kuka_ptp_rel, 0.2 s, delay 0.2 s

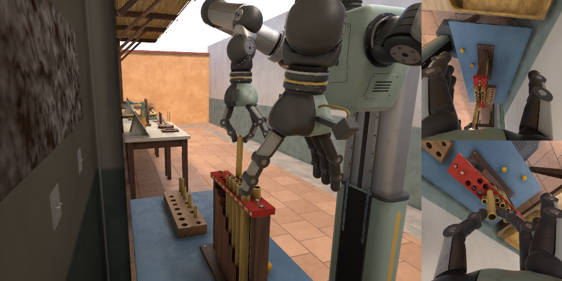R joints 115 9 -106 112 -68 18 55, 414 27 426, -1 3 -100, -75 66 2, 13, tips 0 -16 144, 23 85 142, 0 14 146, -23 82 143. L joints 127 64 -130 110 -73 20 -47, 475 356 415, -1 -17 -99, 100 -1 -1, 126, tips 0 76 145, 23 -74 147, 0 -74 147, -23 -74 147. Torso joints 885. Base. Camera 728 721 567, -30 -93 -20, -95 31 0

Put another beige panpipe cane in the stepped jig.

R: PTP_REL {A1 -0.35, A2 0.15, A3 -0.05, A4 -0.07, A5 0.32, A6 -0.36, A7 -0.10}
R: GRIP(0.0)
L: PTP_REL {A1 0.03, A2 0.07, A3 -0.01, A4 0.04, A5 -0.02, A6 -0.02, A7 -0.03}
